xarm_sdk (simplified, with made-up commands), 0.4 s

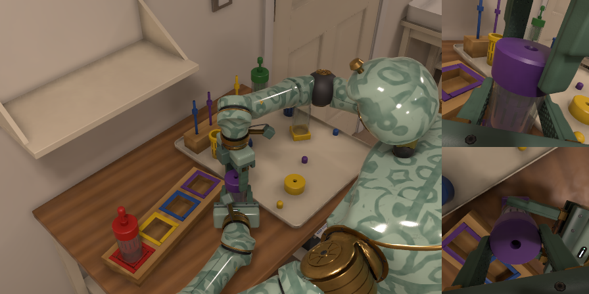R 473 5 138, 0 0 -100, -91 41 0, 59. L 478 -2 83, 59 -80 -13, -80 -60 1, 54. Base. Camera -66 707 1017, 48 -58 -66, -79 -61 -4
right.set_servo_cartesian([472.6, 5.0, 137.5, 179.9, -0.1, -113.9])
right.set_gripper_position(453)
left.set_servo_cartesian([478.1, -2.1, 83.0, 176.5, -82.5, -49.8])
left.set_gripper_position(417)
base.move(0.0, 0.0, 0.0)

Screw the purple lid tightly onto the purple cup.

right.set_servo_cartesian([473.4, 4.0, 135.0, 179.5, 0.1, -141.4])
right.set_gripper_position(378)
left.set_servo_cartesian([477.9, -1.9, 82.8, 177.3, -82.4, -50.6])
left.set_gripper_position(341)
